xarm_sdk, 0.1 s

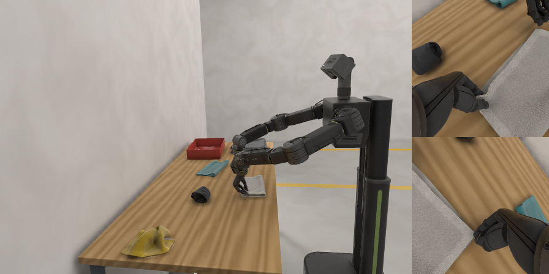R 604 -96 39, -47 -8 -88, 85 21 -48, 0, tips 12 38 102, 18 45 106, 3 45 105, -11 42 103, -23 43 92. L 564 150 33, -49 -15 -86, -87 16 47, 0, tips 13 -32 106, 17 -44 106, 3 -42 106, -11 -39 102, -23 -40 92. Base. Camera 459 1656 676, 19 -96 -22, -98 -18 -6
right.set_servo_cartesian([604.0, -96.0, 38.7, -151.6, -1.8, 102.8])
right.set_gripper_position(0)
right.move_thumb(11.6, 37.9, 102.1)
right.move_index(17.9, 44.9, 105.6)
right.move_middle(3.4, 45.1, 105.0)
right.move_ring(-10.6, 42.5, 102.5)
right.move_little(-23.4, 43.4, 91.9)
left.set_servo_cartesian([563.8, 150.4, 32.6, 151.1, -11.9, -93.8])
left.set_gripper_position(0)
left.move_thumb(12.9, -31.7, 105.8)
left.move_index(16.8, -43.8, 105.9)
left.move_middle(3.1, -42.2, 105.9)
left.move_ring(-10.9, -38.6, 102.4)
left.move_little(-23.4, -40.0, 91.9)
base.move(0.0, 0.0, 0.0)

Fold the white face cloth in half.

right.set_servo_cartesian([603.9, -96.0, 38.8, -151.6, -1.8, 102.8])
right.move_thumb(12.7, 37.4, 102.3)
right.move_index(17.7, 44.2, 105.4)
right.move_middle(3.4, 44.8, 104.9)
right.move_ring(-10.6, 42.6, 102.5)
right.move_little(-23.3, 42.9, 91.9)
left.set_servo_cartesian([569.9, 151.2, 26.7, 150.5, -12.1, -93.7])
left.set_gripper_position(5)
left.move_thumb(14.1, -52.5, 98.0)
left.move_index(16.4, -33.0, 102.1)
left.move_middle(4.1, -36.0, 103.1)
left.move_ring(-10.9, -39.3, 102.4)
left.move_little(-23.4, -40.2, 91.9)
base.move(0.2, 0.0, 0.0)
